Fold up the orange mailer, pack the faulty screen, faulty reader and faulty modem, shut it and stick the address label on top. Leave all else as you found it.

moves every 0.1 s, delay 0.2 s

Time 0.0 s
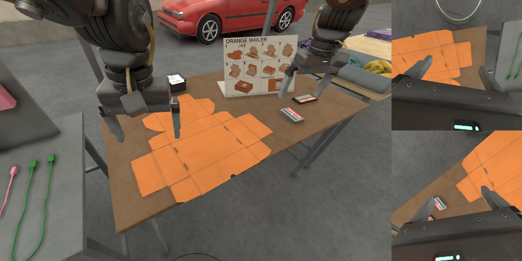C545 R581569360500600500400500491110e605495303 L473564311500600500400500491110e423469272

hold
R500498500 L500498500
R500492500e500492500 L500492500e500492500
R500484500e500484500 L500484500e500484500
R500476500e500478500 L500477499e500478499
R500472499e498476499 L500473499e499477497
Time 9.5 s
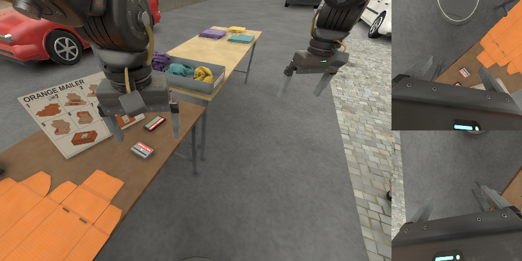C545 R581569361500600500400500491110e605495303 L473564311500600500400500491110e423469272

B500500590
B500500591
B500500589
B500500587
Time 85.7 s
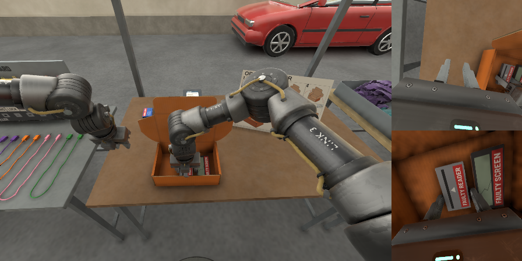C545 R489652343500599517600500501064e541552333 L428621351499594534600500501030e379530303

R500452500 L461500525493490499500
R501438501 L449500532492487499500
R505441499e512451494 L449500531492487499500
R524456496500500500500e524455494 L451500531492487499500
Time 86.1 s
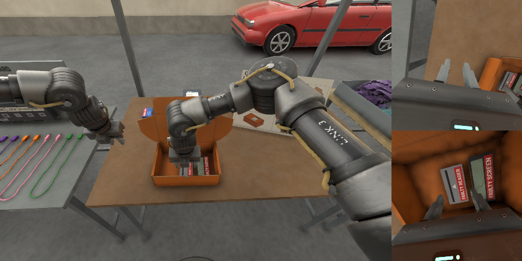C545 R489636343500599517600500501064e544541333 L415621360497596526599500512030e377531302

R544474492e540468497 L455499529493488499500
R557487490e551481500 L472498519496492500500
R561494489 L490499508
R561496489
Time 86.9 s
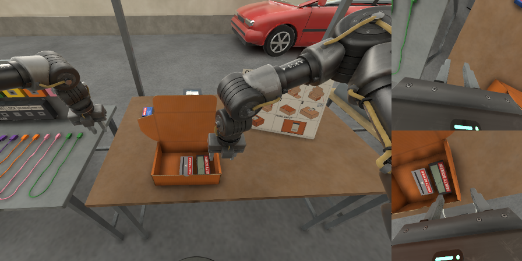C545 R528620336499598517600500502064e582524329 L398619371495599516596500528030e381532305

R556496489
R536497492 L501499500
L500500499
R500500501
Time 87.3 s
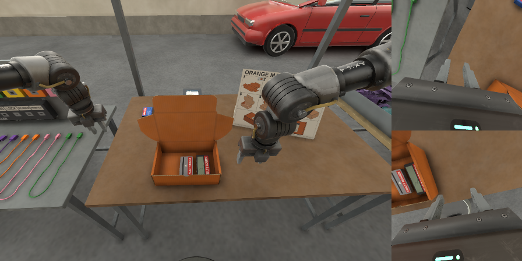C544 R550619332499598517600501501064e604523321 L397619371495599516596501528030e380532305

hold
hold
hold
R501500499 L501498499
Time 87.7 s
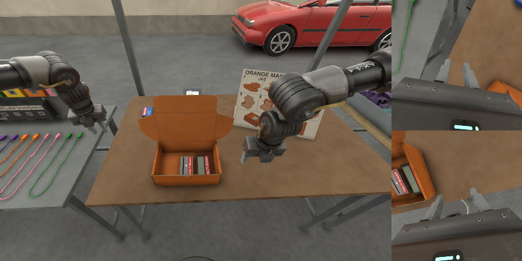C545 R550619332500599517600500501064e605523321 L398620371495599516596500528030e381532305

L501498500
R500500500
L500500500
R500500500
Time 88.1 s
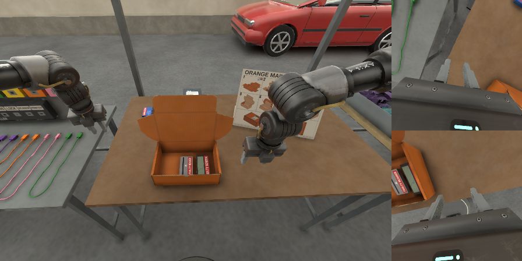C545 R550619332500599517600500501064e604523321 L398619371495599516596500528030e381532305

hold
L501500500 B503500499
B513500495
B527500488
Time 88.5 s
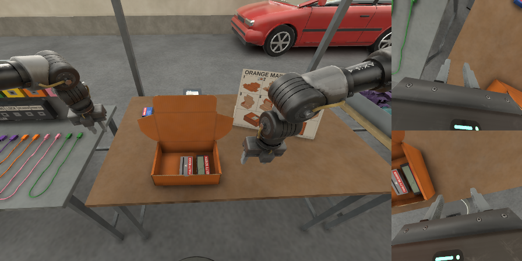C544 R550619332500599517600500501064e604524322 L398619371495598516596500528030e381532305

B541499481
R501503505 B552499476
R502502503 L501502504 B560499474
B564499473
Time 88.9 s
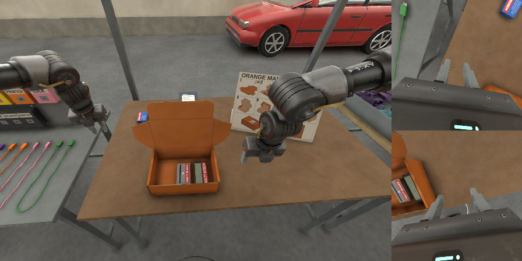C544 R550619332500598517600500501064e604524322 L398619371495598517596500528030e381532306

B565498470
B561498471
B554499476
B544499482
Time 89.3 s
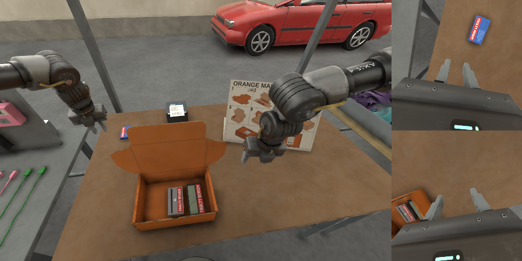C545 R550619332500599517600500501064e605523321 L398619371495599516596500528030e381532305

R499498497 L499498497 B531499486
B517500492
L500497496
hold
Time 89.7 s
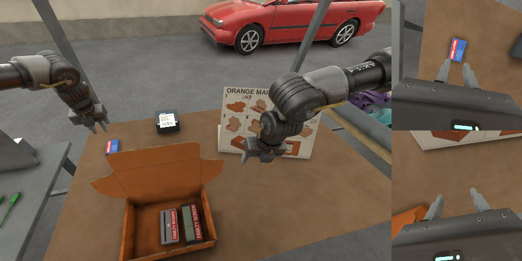C545 R550619331500599517600500501064e604523320 L398619371495599516596501528030e381532304

hold
hold
R500501502
hold
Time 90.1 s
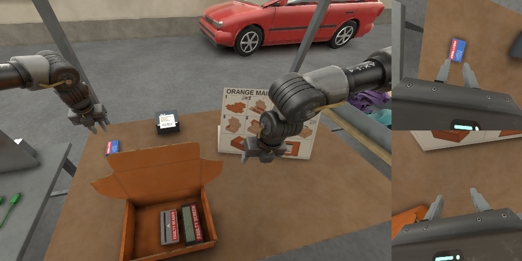C544 R550619332500599517600500501064e604523322 L398619371495598516596500528030e381532306

hold
hold
hold
hold
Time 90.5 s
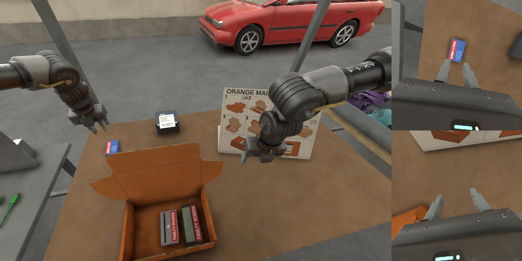C544 R550619332500599517600500501064e604523321 L398619371495599516596500528030e381532305

L501520499500499500540
L501538497500498499540
L500547496500498500540
L499540499500499500534
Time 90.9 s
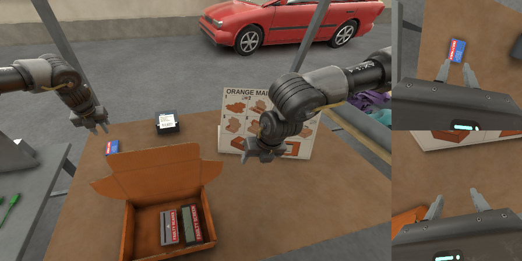C544 R550619332500599517600500501064e604523321 L398624371495599516596500529039e380533306

L500525499
hold
hold
hold
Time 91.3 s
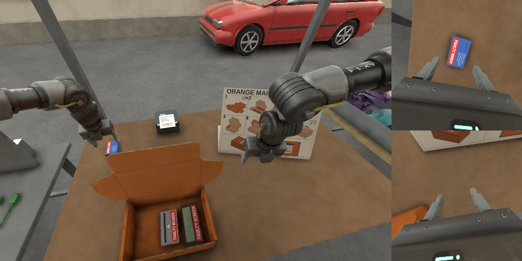C545 R550619332500599517600500501064e604523321 L398638370495599516595500530080e381543307

hold
hold
L499500500
L499500500
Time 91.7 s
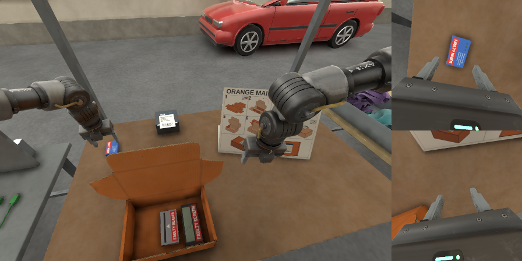C545 R550619332500599517600500501064e604523321 L398637370495599516595500530080e381543307

hold
L500501500
hold
hold
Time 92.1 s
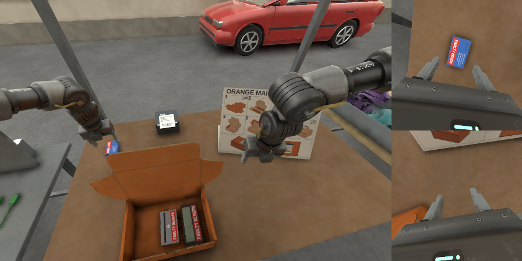C545 R550619332500599517600500501064e604523321 L398638370495599516595500530080e381544307

L500512502501502500500
L500525503501504500500
L499528502500503500500
L499522502
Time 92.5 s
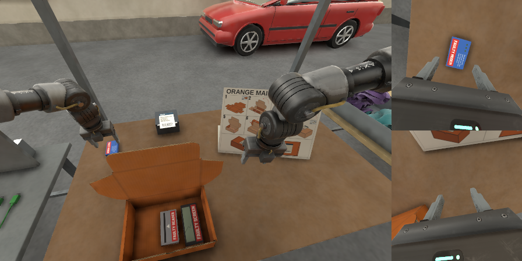C544 R550619332500599517600500501064e604523321 L398643371495598517596500528080e381547308

L500518501
L500516500
L500509499
hold
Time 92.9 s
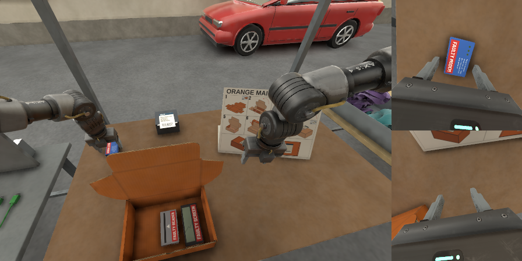C545 R550619332500599517600500501064e604523321 L398651371495599517596500527080e382552309

L500500500
L500499500500500500470
hold
hold
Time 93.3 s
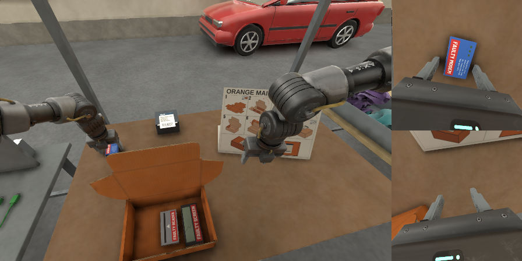C545 R550619332500599517600500501064e604523321 L398652371495598517596500527080e382553309

L500500500
hold
L500496500
L500489500500500500495
L500473500
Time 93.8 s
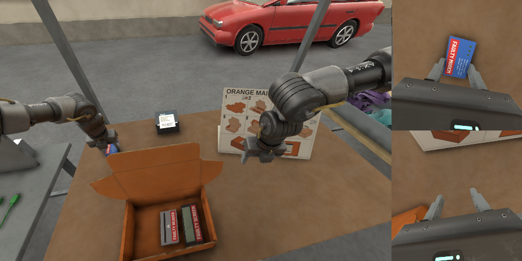C545 R550619332500599517600500501064e604523321 L398652371495598517596500527053e382553309

L500461500e495472495
L500469500
hold
hold
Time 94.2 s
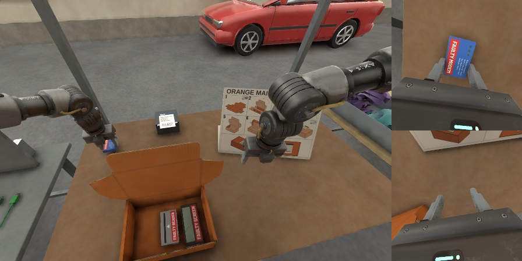C545 R550619332500599517600500501064e604523321 L398642371495598517596500527053e381547308

hold
hold
hold
hold
